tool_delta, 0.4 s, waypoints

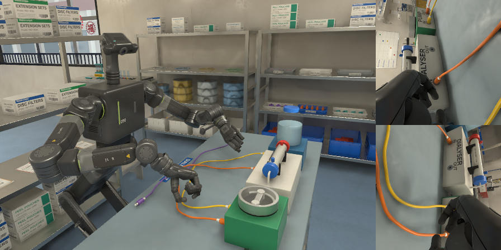R -8 522 810, 26 87 -43, 85 0 52, 9, tips 17 30 107, 18 64 108, 6 43 74, -10 40 66, -21 39 59. L 225 518 1211, 67 74 -10, 8 7 99, 9, tips 18 -30 106, 18 -64 108, 7 -43 74, -10 -40 66, -21 -39 60. Base. Camera 590, -1 31 95, 100 3 0

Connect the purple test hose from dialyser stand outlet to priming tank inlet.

R564475463528506549501t500500500i500500500m500500500r500500500l500500499 L495620494475509468501t500500500i500500500m500500500r500499500l500500500 B500500500
